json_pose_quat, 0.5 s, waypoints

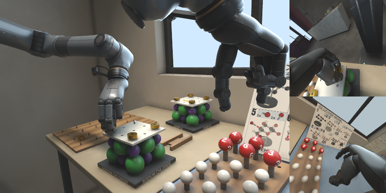R 502 -399 244, 0 0 -100, 92 -40 0, 40, tips 17 8 124, 27 84 125, 6 44 75, -13 40 67. L 428 -37 131, 0 1 -100, 70 72 0, 23, tips 16 -29 122, 25 -68 124, 6 -69 125, -13 -41 58. Base. Camera 174 -570 329, 57 80 -20, 80 -59 -8
{"right": {"position": [0.502, -0.399, 0.244], "rotation": [0.000, 0.837, 0.547, 0.001], "gripper": 0.040, "thumb": [0.017, 0.008, 0.124], "index": [0.027, 0.084, 0.125], "middle": [0.006, 0.044, 0.075], "ring": [-0.013, 0.040, 0.067]}, "left": {"position": [0.428, -0.037, 0.131], "rotation": [0.003, -0.376, -0.926, -0.002], "gripper": 0.023, "thumb": [0.016, -0.029, 0.122], "index": [0.025, -0.068, 0.124], "middle": [0.006, -0.069, 0.125], "ring": [-0.013, -0.041, 0.058]}, "base": [0.000, 0.000, 0.000]}

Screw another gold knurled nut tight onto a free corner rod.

{"right": {"position": [0.502, -0.400, 0.244], "gripper": 0.039, "ring": [-0.013, 0.041, 0.067]}, "left": {"position": [0.426, -0.038, 0.130], "rotation": [0.001, 0.128, -0.992, -0.001], "gripper": 0.024, "thumb": [0.017, -0.028, 0.124], "index": [0.025, -0.070, 0.125], "middle": [0.006, -0.067, 0.125], "ring": [-0.013, -0.040, 0.067]}}
